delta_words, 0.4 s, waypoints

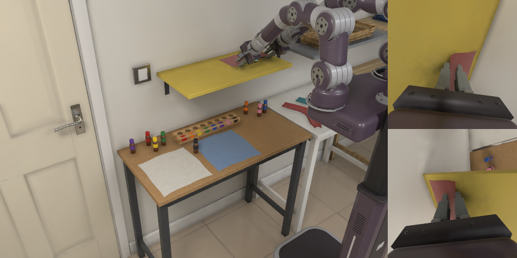R 364 654 1698, -38 72 57, 39 69 -61, 17. L 212 655 1601, -38 73 57, -40 -68 61, 17. Base. Camera 1027, -1 54 84, 100 2 0

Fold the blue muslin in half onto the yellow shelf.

R right 20 up 19 near 31 tipnear 2 tipright 1 open 5 L right 20 up 18 near 30 tipnear 2 tipright 1 open 5 B500500500
